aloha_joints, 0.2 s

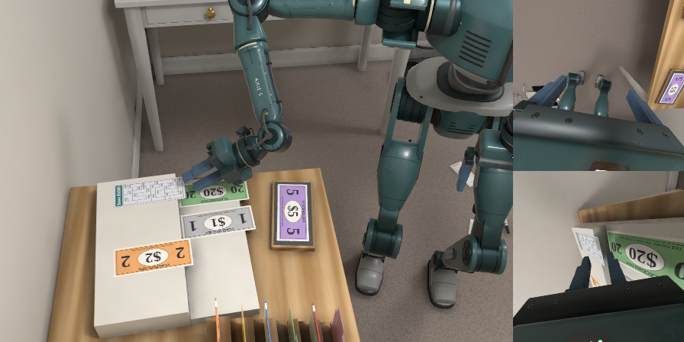R joints 87 87 -123 111 15 -80 32, 375 -606 855, 31 -81 -50, -18 47 -87, 30. L joints 98 12 -84 93 98 -97 82, 416 -17 1018, 0 0 -100, 0 -100 0, 110. Torso joints 365. Base. Camera 1140 -305 1809, -65 -13 -75, -20 98 0
[1.715, 0.212, -1.470, 1.622, 1.719, -1.692, 1.427, 1.00, 1.515, 1.518, -2.142, 1.932, 0.254, -1.389, 0.563, 0.27, 0.365, 0.000, 0.000, 0.000]

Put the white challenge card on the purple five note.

[1.715, 0.212, -1.470, 1.622, 1.719, -1.693, 1.427, 1.00, 1.498, 1.507, -2.142, 1.866, 0.253, -1.329, 0.566, 0.27, 0.365, 0.000, 0.000, 0.000]
